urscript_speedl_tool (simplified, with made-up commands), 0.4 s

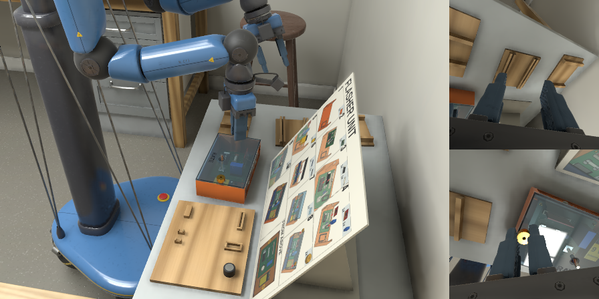R 34 627 862, 0 100 0, 28 0 -96, 16. L 134 542 1048, 35 90 -25, 94 -32 16, 46. Base. Camera 695, 0 62 79, 100 0 0

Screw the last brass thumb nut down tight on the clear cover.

right: speedl(in_tool([0.000, 0.000, 0.000, 0.00, 0.00, 0.18]), a=5)
right: rq_move(183)
left: speedl(in_tool([0.000, 0.000, 0.000, 0.00, 0.00, 0.00]), a=5)
left: rq_move(129)
set_base([0.000, 0.000, 0.000])
